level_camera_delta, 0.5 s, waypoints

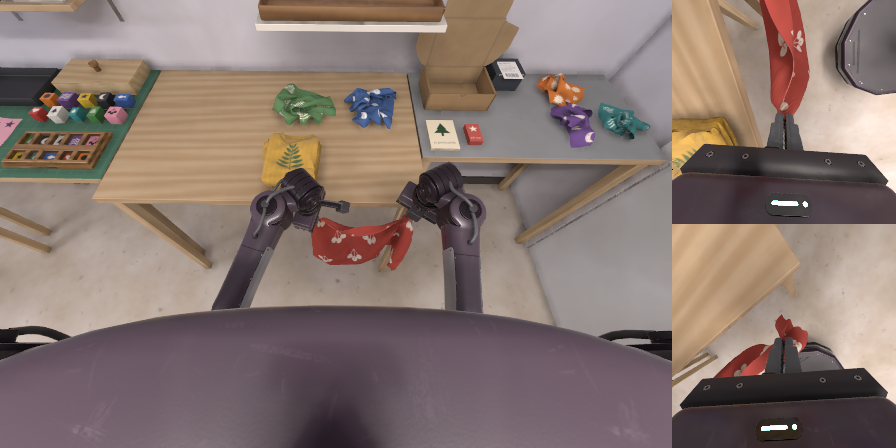R 210 628 360, 0 98 21, 83 12 -54, 3. L -61 640 353, 5 98 20, -29 21 -93, 2. Base. Head 0 62. Camera 1512, 0 88 47, 100 0 0

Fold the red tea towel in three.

R462508498500513503497 L451500503501526509498
